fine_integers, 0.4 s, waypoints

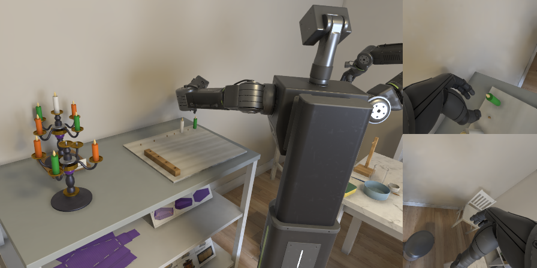R 483 -301 1183, 0 0 -100, 100 0 0, 81, tips 13 -10 103, 18 89 104, 3 90 105, -11 90 102, -24 88 86. L 654 409 948, -1 0 -100, -92 -40 1, 30, tips 12 -18 104, 20 -60 106, 5 -61 106, -8 -34 55, -18 -33 50. Base. Camera -950 397 1543, 91 -3 -42, 1 -100 9
48271,-30057,118338,-22213,-22207,26,8060,1255,-1036,10329,1775,8899,10427,331,8962,10528,-1054,8991,10218,-2367,8785,8576,65360,40850,94825,26188,-17239,-29,2978,1243,-1812,10440,2006,-6033,10556,512,-6066,10558,-848,-3421,5517,-1821,-3299,5018,0,0,0

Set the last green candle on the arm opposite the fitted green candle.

48266,-30014,118331,-22207,-22210,12,8060,1252,-1034,10330,1776,8898,10428,330,8961,10529,-1056,8989,10218,-2368,8783,8577,67971,39236,92989,26445,-17030,-17,2941,1258,-1813,10442,2019,-6075,10552,509,-6070,10555,-849,-3423,5530,-1780,-3315,4974,0,-4,-1
